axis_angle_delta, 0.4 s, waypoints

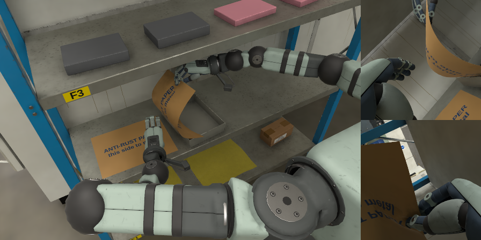R 643 111 769, 37 61 -70, 11 72 69, 0, tips 12 33 106, 18 42 105, 4 40 106, -11 38 102. L 538 243 665, 62 -25 -75, -71 23 -67, 81, tips 13 24 95, 18 -103 96, 3 -103 97, -11 -104 93. Camera -69 429 1336, 66 -29 -69, -46 -89 -6

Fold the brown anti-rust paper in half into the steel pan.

right position: 0.7 -0.4 0.2; rotation: -0.22 -0.80 -0.56 2.5; thumb: 0.1 0.7 -0.2; index: 0.0 -0.4 -0.1; middle: 0.0 -0.3 -0.2; ring: 0.0 0.0 0.0
left position: 0.0 0.0 0.0; thumb: 0.0 0.0 0.0; index: 0.0 0.0 0.0; middle: 0.0 0.0 0.0
